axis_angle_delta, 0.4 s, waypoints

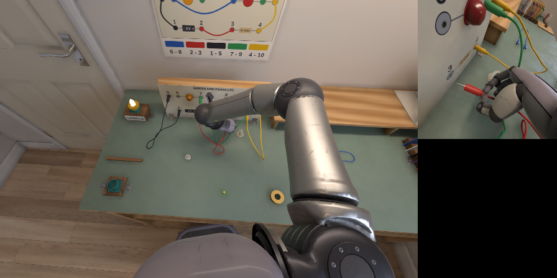R 536 -141 41, 42 3 -91, -30 -94 -16, 0, tips 13 29 91, 17 42 92, 6 37 55, -8 35 49. Base. Head -8 60. Camera 117 -11 682, 50 -7 -87, -14 -99 0

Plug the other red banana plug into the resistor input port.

position: 0.8 -0.3 0.0; rotation: 0.03 0.14 -0.99 3.9; gripper: 0.1; thumb: 0.1 0.5 -0.2; index: 0.0 -0.4 -0.2; middle: 0.0 0.0 0.0; ring: 0.0 0.0 0.0
base: 0.0 0.0 0.0
head: -0.1 0.0
